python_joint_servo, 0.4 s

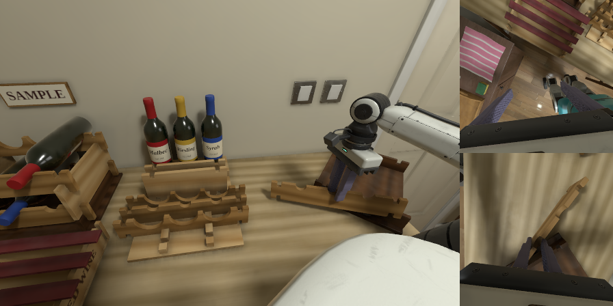R joints 109 117 -101 112 85 -100 -62, 222 -568 88, -2 2 -100, 84 -54 -2, 26. L joints -10 126 45 109 135 -103 42, 320 301 358, 0 0 -100, 0 -100 0, 128. Torso joints 382. Base. Head -43 34. Camera 134 -59 509, 61 -56 -56, -68 -73 0
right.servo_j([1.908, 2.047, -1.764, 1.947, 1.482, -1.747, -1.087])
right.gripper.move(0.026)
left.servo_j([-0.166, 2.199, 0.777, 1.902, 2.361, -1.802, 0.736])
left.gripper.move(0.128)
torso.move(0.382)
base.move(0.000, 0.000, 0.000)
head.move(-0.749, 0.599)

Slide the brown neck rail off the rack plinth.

right.servo_j([1.935, 2.066, -1.775, 1.972, 1.462, -1.742, -0.921])
right.gripper.move(0.000)
left.servo_j([-0.169, 2.200, 0.777, 1.903, 2.360, -1.799, 0.736])
torso.move(0.383)
